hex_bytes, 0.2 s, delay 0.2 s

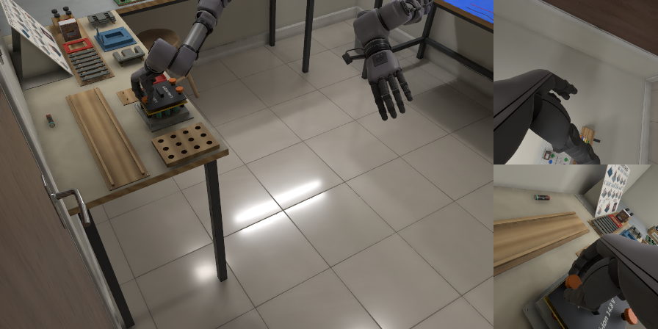R -363 877 1262, 0 100 -1, -80 1 60, 19, tips 15 29 124, 22 64 125, 5 63 125, -12 43 55, -28 40 50. L 333 659 887, 39 78 -49, 32 39 86, 96, tips 15 12 123, 26 -105 124, 5 -106 125, -16 -106 122, -40 -102 103. Base. Camera 1778, -1 69 73, 100 2 0

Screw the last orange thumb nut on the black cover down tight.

80480380280E7FE966F3D800800800800800800800800800800800800800800800800800800800800800000800800800800800800800800800800800800800800800800800800
